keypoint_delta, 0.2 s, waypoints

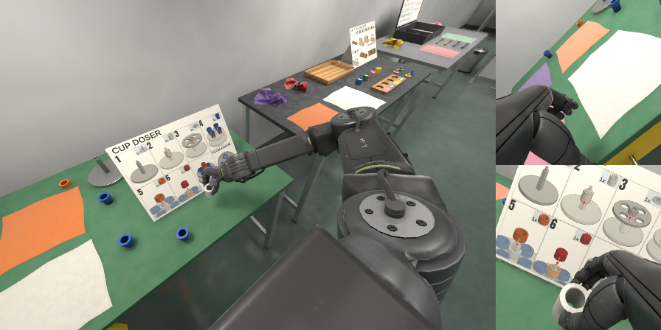R -133 563 394, -28 94 -20, -58 0 81, 30, tips 13 17 104, 20 59 105, 4 60 105, -9 35 47, -18 35 43. L -534 568 -113, 0 100 0, 64 0 -77, 81, tips 13 10 103, 18 -89 104, 3 -90 105, -11 -90 102, -24 -88 86. Base. Head -40 48. Camera 1528, 0 74 67, 100 0 0

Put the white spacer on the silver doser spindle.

R491461493486501515508501495t502527492i498487496m500487496r500500500l500500500 L500500500500500500500500500 B500500500
